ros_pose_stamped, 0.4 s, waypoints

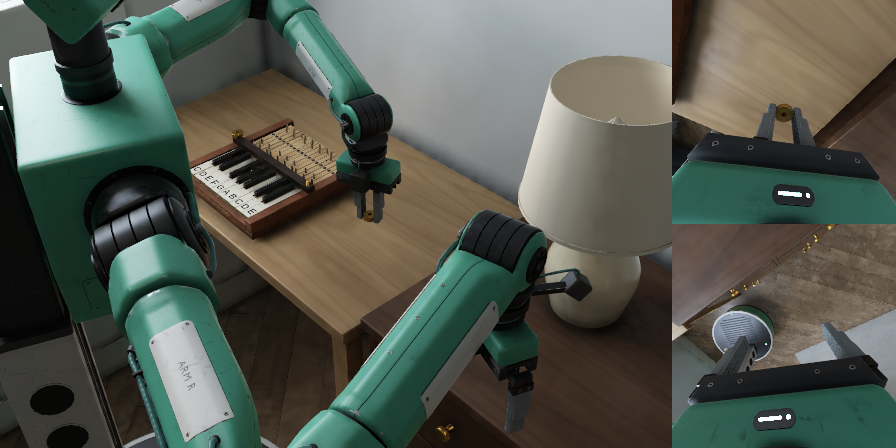R 417 -479 1058, 0 0 -100, 0 -100 0, 110. L 492 122 875, -1 -1 -100, 68 -74 0, 24. Base. Camera 61 -1060 1824, 23 76 -61, 94 -33 -5
right_pose: {position: {x: 0.4166, y: -0.4793, z: 1.0578}, orientation: {x: -1.000, y: 0.000, z: 0.002, w: 0.001}}
right_gripper: {position: 0.1100}
left_pose: {position: {x: 0.4916, y: 0.1224, z: 0.8751}, orientation: {x: 0.932, y: 0.363, z: -0.004, w: 0.002}}
left_gripper: {position: 0.0240}
base: {forward: 0.0000, left: 0.0000, turn_left: 0.000}

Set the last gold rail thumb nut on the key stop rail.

right_pose: {position: {x: 0.4166, y: -0.4794, z: 1.0578}, orientation: {x: -1.000, y: 0.000, z: 0.001, w: 0.001}}
left_pose: {position: {x: 0.4760, y: 0.1940, z: 0.8757}, orientation: {x: 0.714, y: 0.700, z: -0.003, w: 0.003}}
left_gripper: {position: 0.0005}
